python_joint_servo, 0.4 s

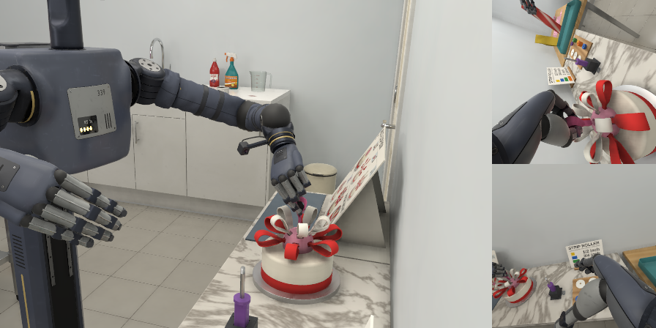R joints 52 97 -50 111 130 -39 22, 480 -342 320, 7 76 -64, 100 -9 0, 96, tips 15 -12 123, 21 106 124, 4 106 125, -13 107 122, -28 104 102. L joints 61 47 -62 107 65 -53 -35, 591 133 177, 53 8 -84, -19 98 -2, 0, tips 15 -36 124, 16 -59 125, 6 -43 70, -10 -41 62, -21 -40 56. Torso joints 702. Base. Camera 928 -715 545, -47 84 -29, 87 49 2
right.servo_j([0.915, 1.697, -0.877, 1.939, 2.260, -0.685, 0.382])
right.gripper.move(0.096)
right.move_thumb(0.015, -0.012, 0.123)
right.move_index(0.021, 0.106, 0.124)
right.move_middle(0.004, 0.106, 0.125)
right.move_ring(-0.013, 0.107, 0.122)
right.move_little(-0.028, 0.104, 0.102)
left.servo_j([1.058, 0.824, -1.078, 1.865, 1.126, -0.921, -0.610])
left.gripper.move(0.000)
left.move_thumb(0.015, -0.036, 0.124)
left.move_index(0.016, -0.059, 0.125)
left.move_middle(0.006, -0.043, 0.070)
left.move_ring(-0.010, -0.041, 0.062)
left.move_little(-0.021, -0.040, 0.056)
torso.move(0.702)
base.move(0.000, 0.000, 0.000)

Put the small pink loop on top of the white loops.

right.servo_j([0.915, 1.694, -0.876, 1.938, 2.258, -0.686, 0.385])
left.servo_j([1.030, 0.822, -1.090, 1.859, 1.089, -0.893, -0.612])
left.move_thumb(0.015, -0.040, 0.123)
left.move_index(0.016, -0.056, 0.125)
left.move_middle(0.006, -0.043, 0.069)
